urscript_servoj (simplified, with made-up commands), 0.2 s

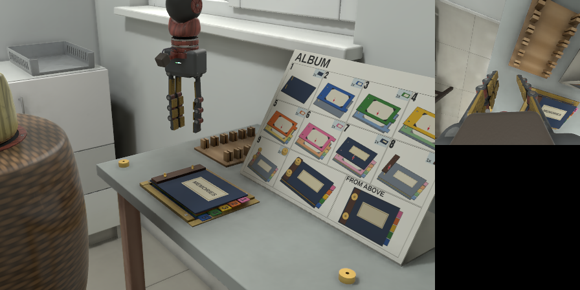R joints -10 13 42 94 -1 32 -7, 534 88 79, -1 -1 -100, 31 -95 0, 46. Torso joints 201. Base. Camera -108 -814 452, 59 72 -37, 77 -63 0
servoj([-0.1749, 0.2210, 0.7245, 1.6347, -0.0093, 0.5663, -0.1289])
rq_move(167)
set_torso([0.201])
set_base([0.000, 0.000, 0.0000])

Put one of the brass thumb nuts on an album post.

servoj([-0.2103, 0.1396, 0.7625, 1.7403, -0.0075, 0.5128, -0.2603])
